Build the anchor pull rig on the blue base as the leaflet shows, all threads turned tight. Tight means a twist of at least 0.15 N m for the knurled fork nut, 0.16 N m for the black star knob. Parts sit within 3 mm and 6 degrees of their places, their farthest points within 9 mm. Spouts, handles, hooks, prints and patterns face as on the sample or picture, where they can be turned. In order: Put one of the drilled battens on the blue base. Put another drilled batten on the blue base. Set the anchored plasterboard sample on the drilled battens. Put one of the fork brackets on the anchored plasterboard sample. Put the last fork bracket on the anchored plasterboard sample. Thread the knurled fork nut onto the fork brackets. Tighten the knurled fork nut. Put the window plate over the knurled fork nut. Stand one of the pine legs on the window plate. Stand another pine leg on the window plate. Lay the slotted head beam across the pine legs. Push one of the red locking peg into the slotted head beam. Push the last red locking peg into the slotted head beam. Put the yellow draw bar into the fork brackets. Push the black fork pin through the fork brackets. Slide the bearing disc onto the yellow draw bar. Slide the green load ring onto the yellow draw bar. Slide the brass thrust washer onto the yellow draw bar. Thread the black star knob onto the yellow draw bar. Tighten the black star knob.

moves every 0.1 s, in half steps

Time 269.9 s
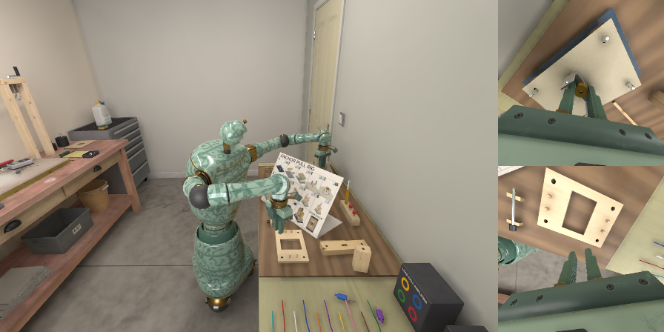C523 R522658443500600499554499416017e449606435 L617668615501600500409501458022e555629651

L498498500500610500500
L498498500500610500500
L498498500500610500500
L498498500500610500500
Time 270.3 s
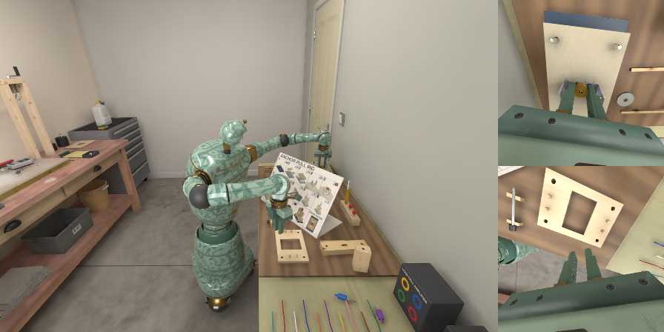C523 R522658443500600499554499416017e449606435 L617668615501600499408501540022e555628651

L498498500500610500500
L498498500500610500500
L498498500500610500500
L498498500500610500500
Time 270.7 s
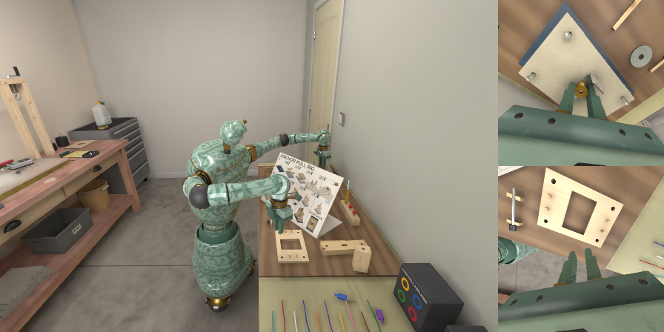C523 R522658443500600499554499416017e449606435 L617668615501600499469501595022e555627651

L500498500500610498500
L500498500500610498500
L498498502500610500500e498490502
L498498502500610500500
